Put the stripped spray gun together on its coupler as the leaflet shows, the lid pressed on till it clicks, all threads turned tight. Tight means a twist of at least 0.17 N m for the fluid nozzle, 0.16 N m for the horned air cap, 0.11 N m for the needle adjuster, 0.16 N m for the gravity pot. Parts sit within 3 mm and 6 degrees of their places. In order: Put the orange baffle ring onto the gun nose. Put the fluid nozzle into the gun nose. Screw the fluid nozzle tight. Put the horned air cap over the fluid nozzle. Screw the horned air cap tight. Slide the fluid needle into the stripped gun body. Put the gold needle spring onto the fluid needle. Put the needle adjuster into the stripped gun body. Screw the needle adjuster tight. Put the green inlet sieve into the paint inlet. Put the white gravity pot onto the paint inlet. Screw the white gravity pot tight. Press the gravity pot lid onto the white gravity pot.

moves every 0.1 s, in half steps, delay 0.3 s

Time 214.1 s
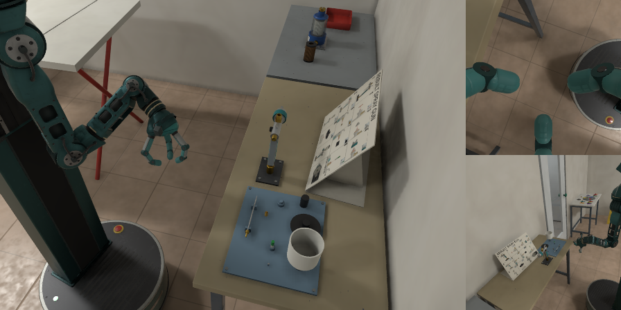C544 R455699444515588454412533534049t500467638i529517638m472516638e384682438

B560498452
B564498450
B563497450
B559498453
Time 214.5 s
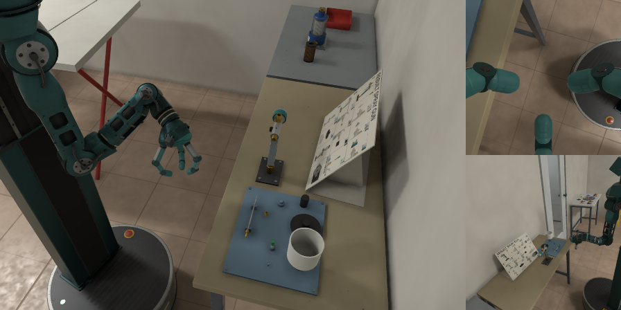C544 R464699432512587453414533540049t500467638i529517638m472516638e397682429

R498498500 B552498460
B541499468
B527499478
B513500491
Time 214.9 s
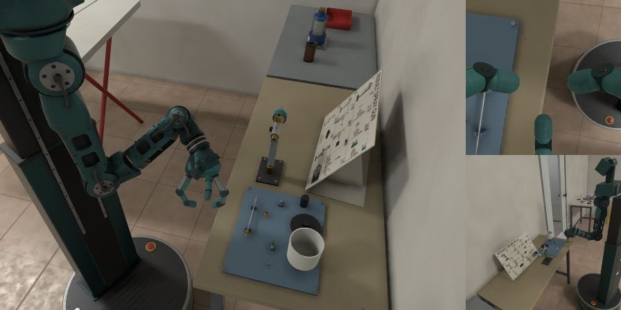C544 R486699401504588452421532553049t500467638i529517638m472516638e416682411

hold
R495498507
hold
hold
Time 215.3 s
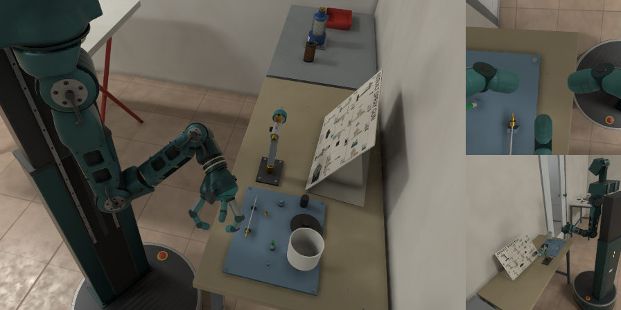C544 R494700385500588452425532558049t500467638i529517638m472516638e424682401

hold
hold
hold
hold
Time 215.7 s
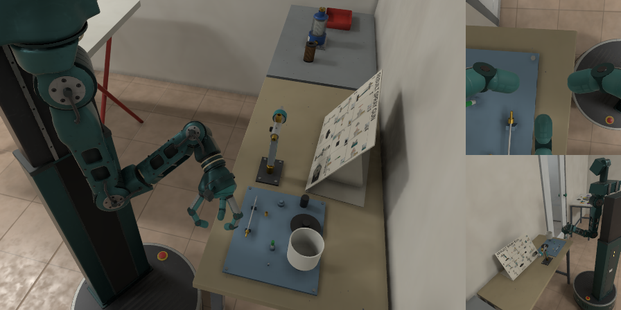C544 R493699387501587452425533558049t500467638i529517638m472516638e424682401

R509506508504496501500
R519512516511490504500t500503499i498499499m502499499
R535522531521480508500t500508499i493496499m507496499
R549530545529472509500t500511499i490494499m510494499
